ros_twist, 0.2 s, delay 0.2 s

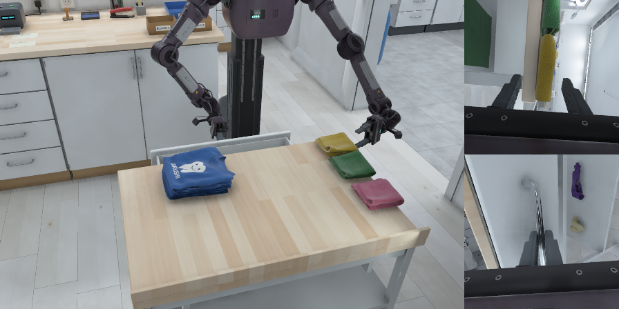R 361 -241 705, 87 1 -50, -50 -1 -87, 10. L 592 255 813, 38 -92 -8, 0 -8 100, 60. Base. Camera 1842 -619 1713, -79 23 -56, 27 96 2

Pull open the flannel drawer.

right_twist: {linear: {x: -0.004, y: 0.000, z: 0.000}, angular: {x: 0.00, y: 0.00, z: 0.00}}
right_gripper: {position: 0.000}
left_twist: {linear: {x: 0.000, y: 0.000, z: 0.000}, angular: {x: 0.00, y: 0.00, z: 0.00}}
left_gripper: {position: 0.060}
cmd_vel: {linear: {x: 0.000, y: 0.000}, angular: {z: 0.00}}
